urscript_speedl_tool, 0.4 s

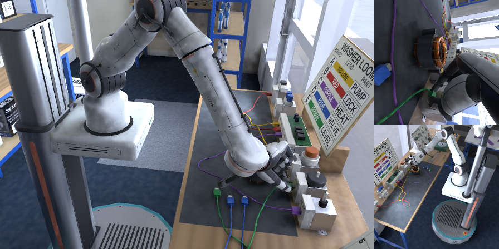R 329 652 728, 68 73 -4, 10 -4 99, 5, tips 21 48 176, 23 83 178, 10 64 89, -14 61 79, -32 59 72. Base. Camera 1555, 1 52 85, 100 -3 0

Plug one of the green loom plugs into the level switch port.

speedl(in_tool([-0.009, 0.001, 0.008, 0.01, 0.00, -0.01]), a=5)
rq_move(255)
set_thumb([0.002, 0.019, -0.009])
set_index([0.004, -0.020, -0.010])
set_middle([0.000, 0.000, 0.000])
set_ring([0.000, 0.000, 0.000])
set_little([0.000, 0.000, 0.000])
set_base([0.000, 0.000, 0.000])
